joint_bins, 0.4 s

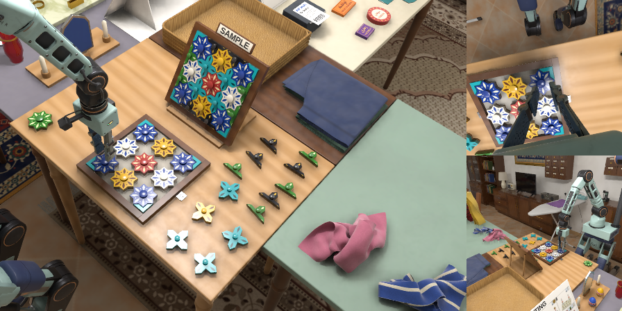R joints 26 29 10 125 -10 27 -12, 404 -116 67, 0 0 -100, -7 100 0, 28. Torso joints 347. Base. Camera -37 -828 1142, 50 33 -80, 65 -75 9

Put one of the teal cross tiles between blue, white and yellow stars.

95 138 128 94 132 152 161 51 128 128 128 128
